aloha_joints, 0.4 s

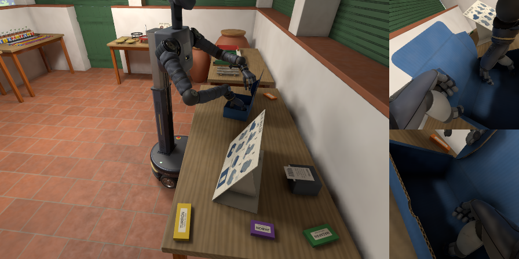R joints 48 32 -79 100 27 -55 46, 508 -48 17, 1 0 -100, 87 49 1, 62, tips 15 9 124, 21 86 125, 4 86 125, -12 86 122, -28 88 109. L joints 41 47 -53 106 61 -41 -2, 549 108 146, 20 -23 -95, -63 71 -31, 31, tips 15 -24 125, 21 -70 125, 4 -69 125, -13 -71 121, -28 -73 110. Torso joints 748. Base. Camera 666 -1380 780, -28 77 -57, 94 34 0
[0.716, 0.815, -0.927, 1.855, 1.069, -0.715, -0.035, 0.32, 0.015, -0.024, 0.125, 0.021, -0.070, 0.125, 0.004, -0.069, 0.125, -0.013, -0.071, 0.121, -0.028, -0.073, 0.110, 0.830, 0.567, -1.374, 1.745, 0.471, -0.965, 0.809, 0.65, 0.015, 0.009, 0.124, 0.021, 0.086, 0.125, 0.004, 0.086, 0.125, -0.012, 0.086, 0.122, -0.028, 0.088, 0.109, 0.748, 0.000, 0.000, 0.000]

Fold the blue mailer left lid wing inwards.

[0.688, 0.920, -0.909, 1.870, 1.192, -0.669, -0.138, 0.33, 0.015, -0.024, 0.125, 0.021, -0.070, 0.125, 0.004, -0.071, 0.125, -0.013, -0.071, 0.121, -0.028, -0.073, 0.110, 0.820, 0.561, -1.379, 1.721, 0.465, -0.949, 0.810, 0.65, 0.017, 0.011, 0.124, 0.021, 0.086, 0.125, 0.003, 0.091, 0.126, -0.012, 0.085, 0.122, -0.028, 0.088, 0.109, 0.748, 0.000, 0.000, 0.000]
